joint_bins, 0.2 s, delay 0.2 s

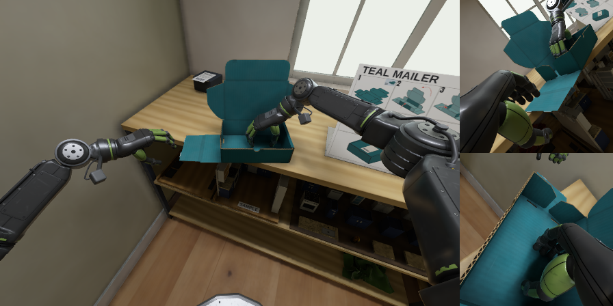R joints 88 29 -91 55 123 -69 -65, 595 -140 877, 1 0 -100, 10 99 0, 53, tips 15 13 124, 21 82 125, 4 81 125, -13 83 121, -28 85 109. L joints 33 52 -28 99 106 -45 -45, 528 190 904, 31 -49 -81, -47 67 -58, 56, tips 15 -11 124, 21 -82 125, 4 -82 125, -13 -83 122, -28 -85 109. Torso joints 339. Base. Camera 101 -1 1312, 72 -3 -69, -4 -100 0

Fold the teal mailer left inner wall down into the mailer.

128 128 128 128 128 128 128 142 128 128 128 128 128 128 128 128 128 128 128 128 128 128 128 131 105 134 84 144 92 72 148 128 128 128 128 128 128 128 128 128 128 128 128 128 128 128 128 128 128 128
